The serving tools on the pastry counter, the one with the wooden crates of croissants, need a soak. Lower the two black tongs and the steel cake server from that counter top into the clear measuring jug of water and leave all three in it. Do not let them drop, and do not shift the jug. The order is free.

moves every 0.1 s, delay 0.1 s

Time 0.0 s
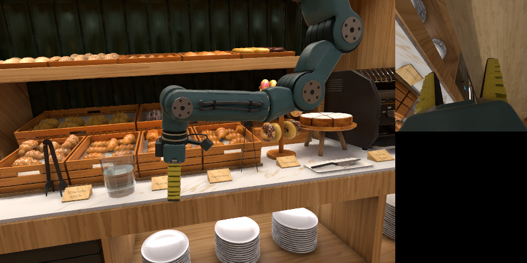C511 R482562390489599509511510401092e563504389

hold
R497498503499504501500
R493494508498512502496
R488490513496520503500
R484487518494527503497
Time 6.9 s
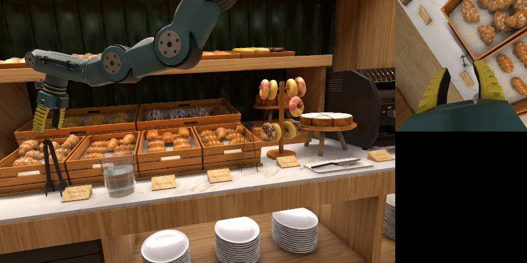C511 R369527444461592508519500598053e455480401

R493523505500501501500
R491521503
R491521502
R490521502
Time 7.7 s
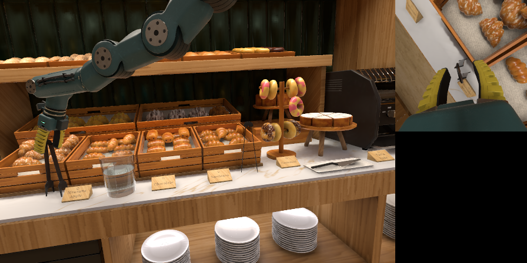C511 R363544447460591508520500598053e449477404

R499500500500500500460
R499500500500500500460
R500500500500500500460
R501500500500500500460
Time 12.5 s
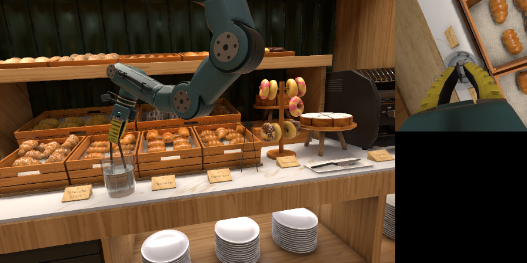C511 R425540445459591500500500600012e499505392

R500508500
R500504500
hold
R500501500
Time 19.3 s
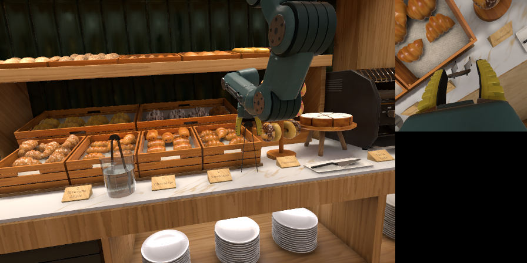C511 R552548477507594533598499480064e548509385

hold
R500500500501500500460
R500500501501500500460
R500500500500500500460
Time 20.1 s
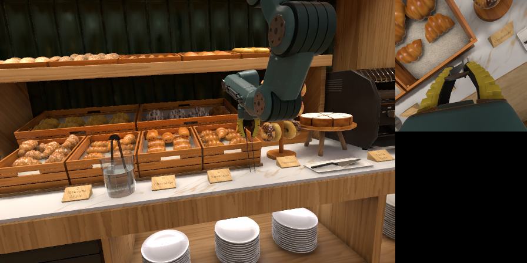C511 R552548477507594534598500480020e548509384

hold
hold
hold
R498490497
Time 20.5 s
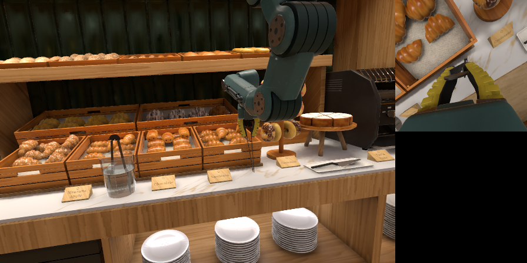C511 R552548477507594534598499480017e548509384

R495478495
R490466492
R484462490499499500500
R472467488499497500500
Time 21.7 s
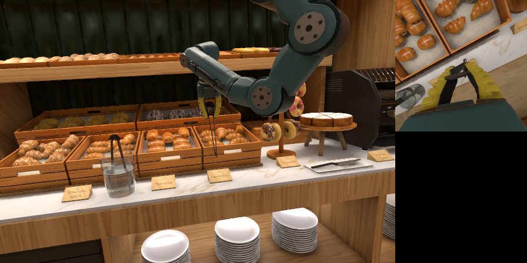C511 R510524463504594535600499494017e546506388

R449488486499497501500
R449487485
R451486483500498501500
R451485483
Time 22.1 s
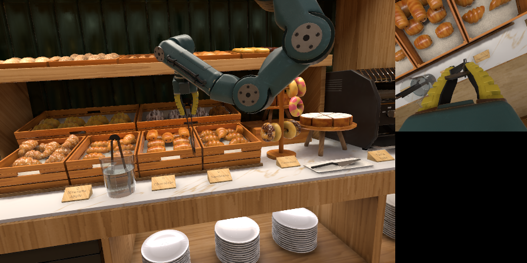C511 R489519456502594535600499497017e537504393

R452485482
R452485482
R453485482
R452485482
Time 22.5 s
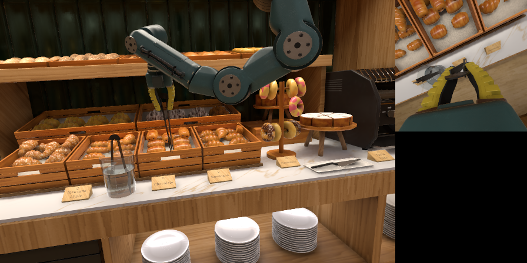C511 R469513448502594535600499498017e525498395

R451486482
R450489483
R450492485
R449495486
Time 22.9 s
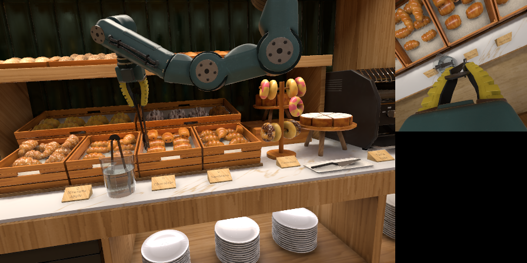C511 R449508440502594535600499498017e510489394

R450497486
R458498488
R468499492
R480500495
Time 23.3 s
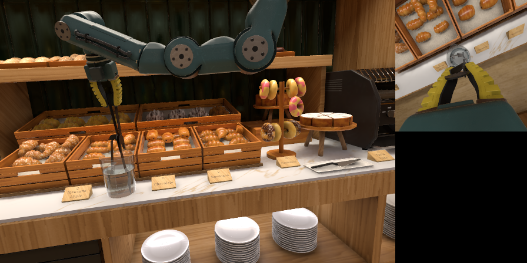C511 R430506434502594535600499498017e496480393

R489500497
R496500499
R498500500
Re504479499
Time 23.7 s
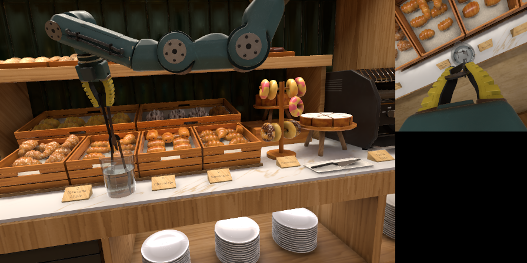C511 R426506432501594535600500499017e492477392

hold
Re505480500
Re505480500
Re505480500
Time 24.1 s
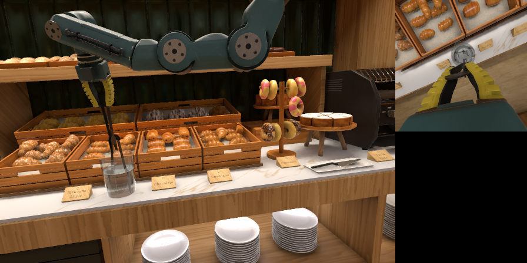C511 R425506432501594535600500499017e492477392

hold
R500501501
R500507503500499502500
R500516507500499503500
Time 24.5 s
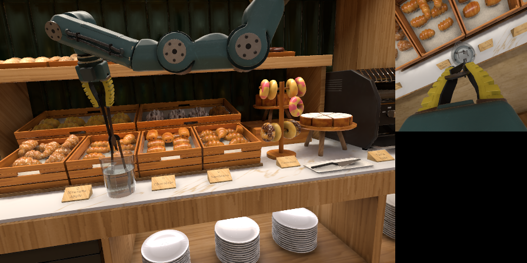C511 R425507433500594535600500499017e492477392

R500526508500499504500
R499534508500498505500
R501540506
R501542503
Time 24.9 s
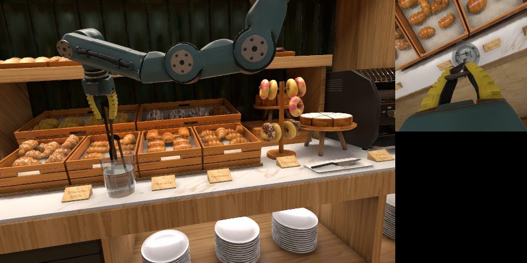C511 R425519436494594534600506501017e496483393

R500542501
R500541501
R500536501
R500530501
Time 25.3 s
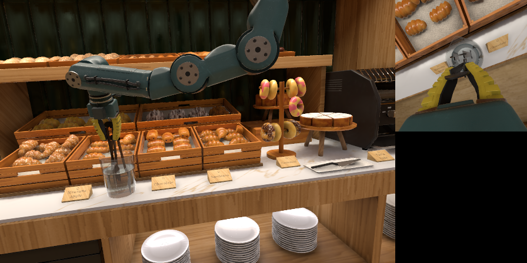C511 R425537437494594534600506501017e499490393

R500522501
R500516500
R500511500
R500508500
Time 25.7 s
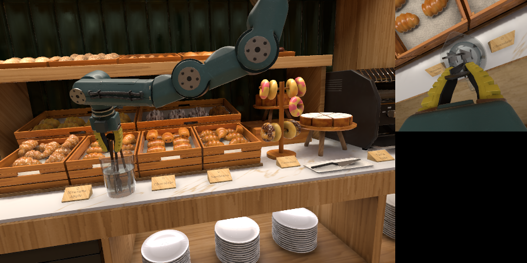C511 R425546437494594534600506501017e499492393

R500504500
hold
hold
R501502500500500500510
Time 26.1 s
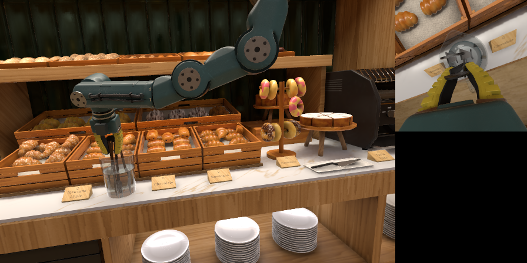C511 R425547437494594535600506501017e499493393

R501502500500500500507
hold
hold
R500500500500500500504
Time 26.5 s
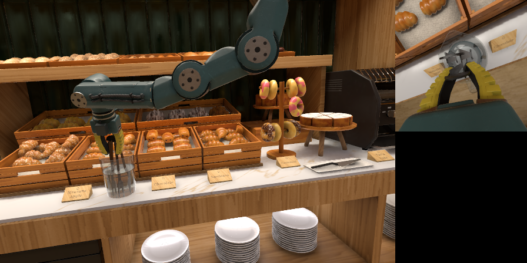C511 R425547437494594535600506501023e499493393

hold
hold
hold
R500500500500500500505
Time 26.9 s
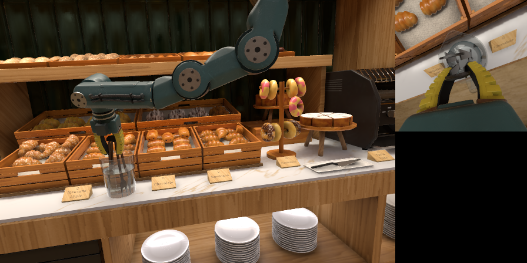C511 R425547437494594535600506501028e499493393

hold
R500500500500500500523
hold
hold
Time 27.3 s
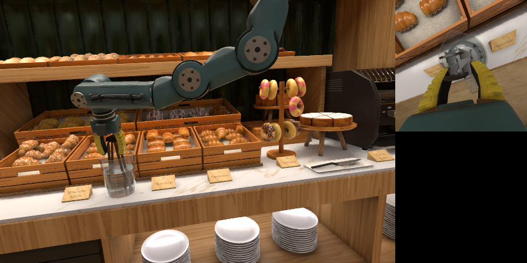C511 R425547437494594535600506501049e499493393

hold
hold
hold
R500488496
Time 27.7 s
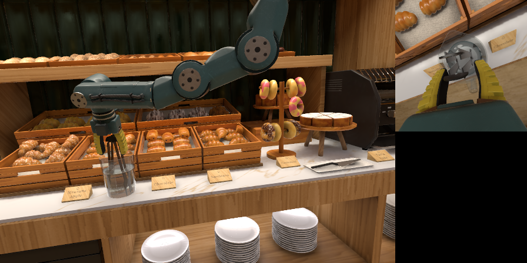C511 R425547437494594535600506501058e499493393

R501475491
R502463486
R506459484500501500500
R521467490499504500500
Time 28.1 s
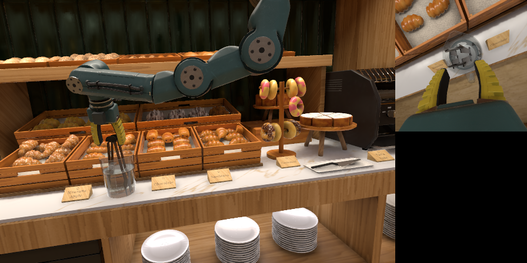C511 R426536433493593535600507501058e501492392

R538481498499508499497
R549496506499510498500
R551504509499511499500
R553508511499512499500
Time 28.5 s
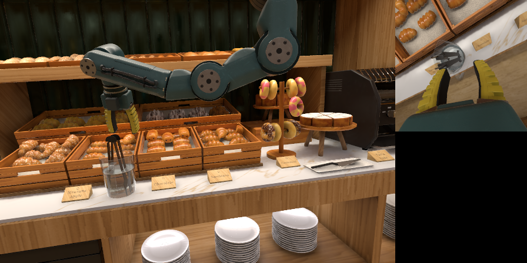C511 R442529433497594534599507490055e510495391

R553509511499512499496
R553508511499511499500
R553508511499511499500
R553508510498511499500
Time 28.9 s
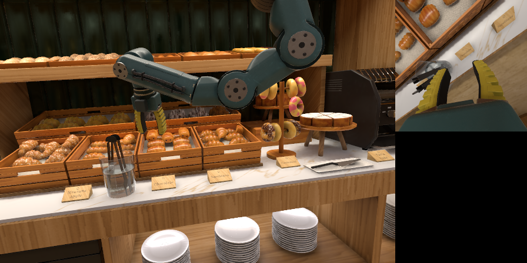C511 R465532438502594533596507474052e526501391

R553509510498511499497
R553509511499512499500
R553508511500512499497
R553507510499511499500
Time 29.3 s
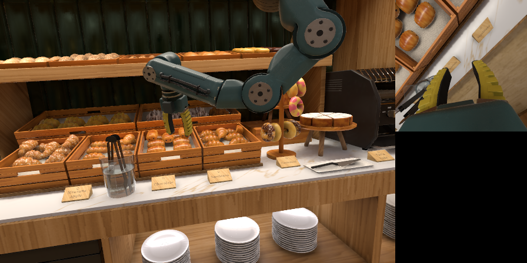C511 R487535443507595530591506459049e541503389

R553508510499511499500e526498487
R552508511499511499500
R552508510499511499497
R552508510499511499500
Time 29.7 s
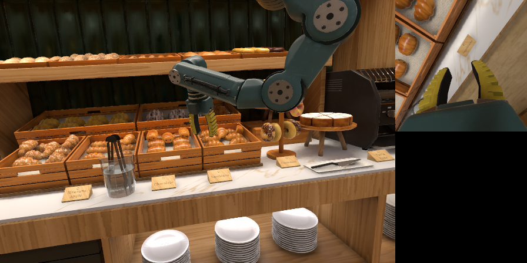C511 R509538448512596526583505445046e553503384

R553508510500511499497
R553508510500511499500
R553508510499511499500
R552508510499511499500
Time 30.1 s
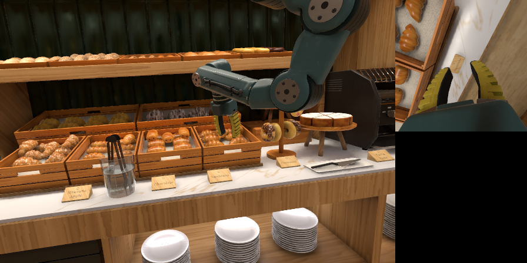C511 R531542453516596523573504432044e557503377

R553508510499511499497
R553508510500511499500
R552508510500511498497
R552508510499511498500
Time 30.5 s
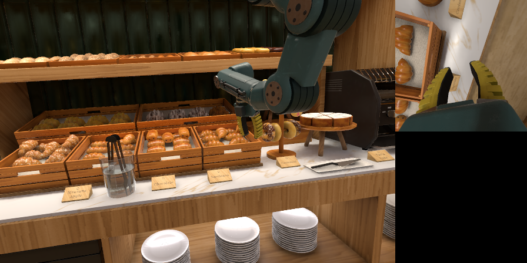C511 R553545458519597518561503421040e552503375

R552508511499511499500
R553510510499511500500
R552512509499510501497
R551513509499510502500
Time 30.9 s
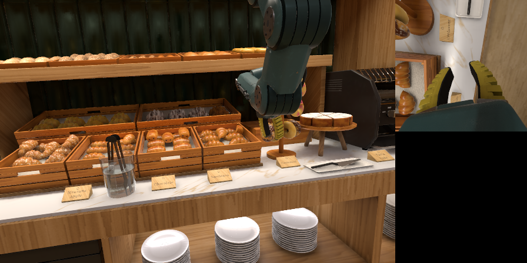C511 R575549463520597513548501412038e548505382

R551514509498510502500
R551517508498510503500
R550519508498509504500
R549521507498509506500
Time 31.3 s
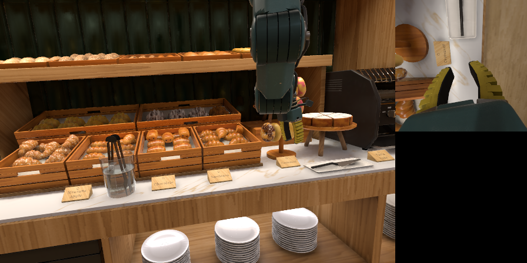C511 R596556467517598507535501406038e550506396

R548522507498509507497
R548523506498509507500
R546523506499508507500
R539519505499507505500
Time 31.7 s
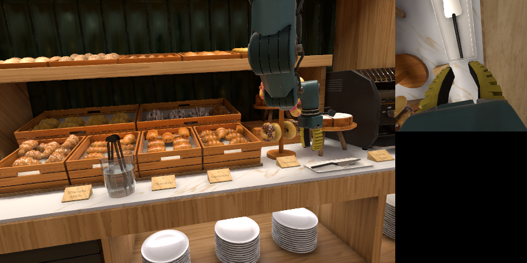C511 R617566471506600502522500403036e561504412

R529514503499505504500
R518509502499503502500
R511505502500502501500
R504503501
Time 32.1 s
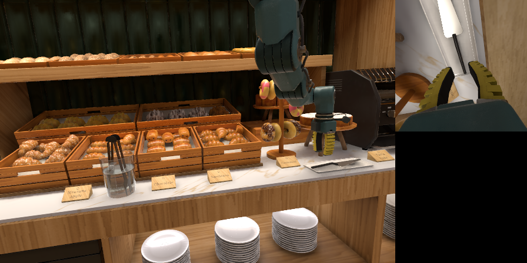C511 R628571472500600500516500401036e573499422

hold
hold
hold
hold
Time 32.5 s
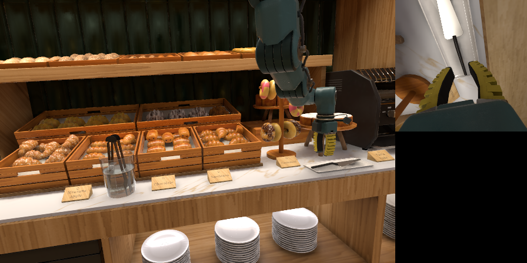C511 R628571473500600500515500401036e574498423

R502514500500500500496
R503528499
R502530499
R501525500
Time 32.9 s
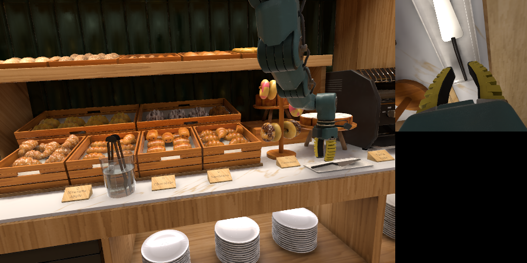C511 R629579472500600500515500401033e575498425

R501519500
R501513500
R500506500
hold
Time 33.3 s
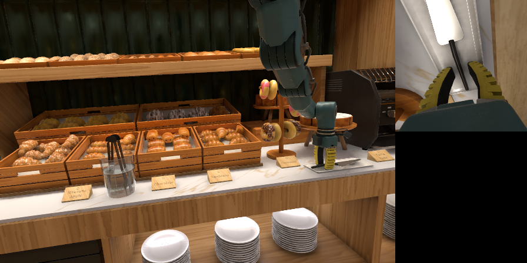C511 R629586472500600500515500401033e577498427

R499502499500499500497
hold
R499502499500500500500
hold
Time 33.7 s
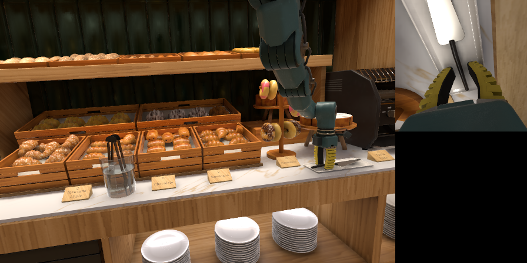C511 R629586473500600500516500401032e577498427

hold
R499501500500500500490
R499501500500500500490
R499501500500500500475
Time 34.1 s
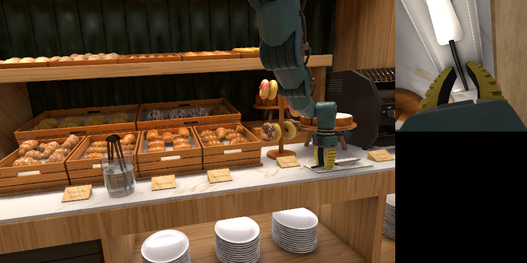C511 R629586472500600500516500401023e577498427

hold
R500500500
hold
hold
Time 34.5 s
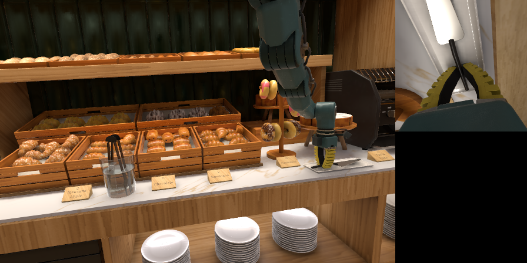C511 R629586472500600500516500401007e577498427

hold
hold
R497490499500500501500
R493478499500500502500
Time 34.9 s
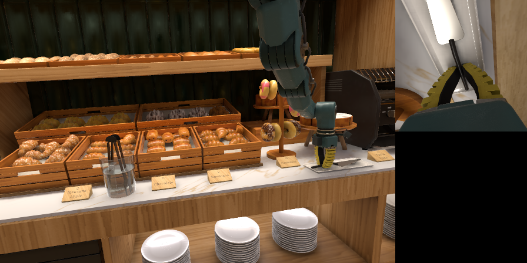C511 R629586472500600500516500401006e577498427

R488465499500500503500
R484457498499501505500
R476457496499501507500
R467462496499500510500
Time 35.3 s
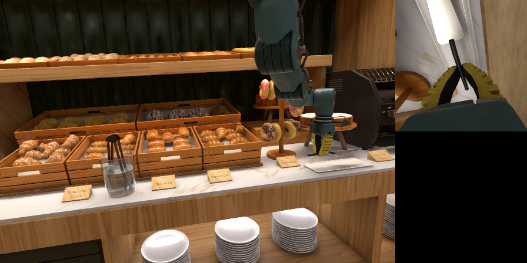C511 R623570471496600500515501401006e572499422

R457470493499501512500
R453476493499501513500
R449480492499501514500
R449480492499501514500
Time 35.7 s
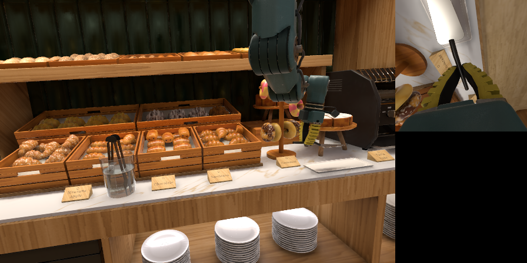C511 R605558468480598499514502401006e566500415

R449480492499501514500
R449480492499501514500
R449480492499500515500
R449480492499500515500
